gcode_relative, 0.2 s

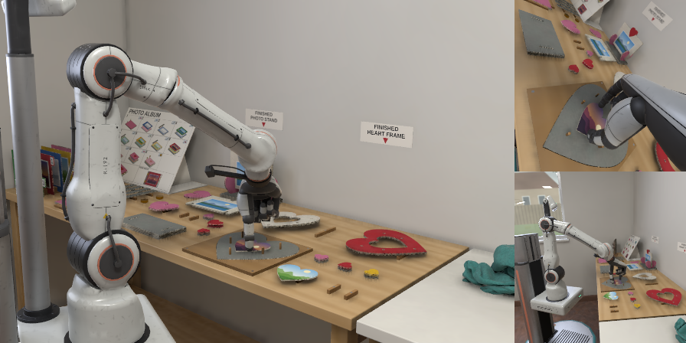R 471 206 813, 1 1 -100, 44 90 1, 41, tips 21 23 177, 22 108 178, 9 63 91, -14 60 81, -31 59 73. Base. Camera -134 -1130 1310, 41 89 -21, 91 -42 1

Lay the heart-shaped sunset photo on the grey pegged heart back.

G91 G1 X0.0 Y0.0 Z0.0 A0.0 B0.0 C0.0 S51.3
M100 (thumb) -0.1 -9.1 0.4
M100 (index) -0.6 9.5 0.4
M100 (middle) -0.6 1.2 6.1
M100 (ring) 0.1 -1.1 5.2
M100 (little) 0.4 -2.8 5.8
